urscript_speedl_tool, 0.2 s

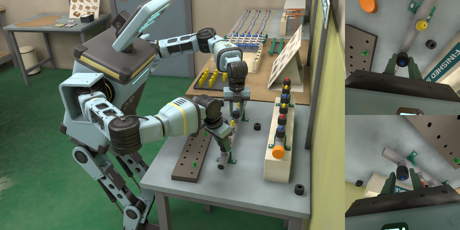R 138 745 1047, 29 94 18, -54 1 84, 38. L 225 747 1288, -1 100 0, 99 1 -11, 30. Base. Camera 855, -4 49 87, 100 8 0

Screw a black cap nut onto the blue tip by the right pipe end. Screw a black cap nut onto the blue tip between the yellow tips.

speedl(in_tool([0.000, 0.000, 0.000, 0.00, 0.00, 0.00]), a=5) # right
rq_move(162) # right
speedl(in_tool([0.000, 0.000, 0.000, 0.00, 0.00, 0.00]), a=5) # left
rq_move(208) # left
set_base([0.000, 0.000, 0.00])
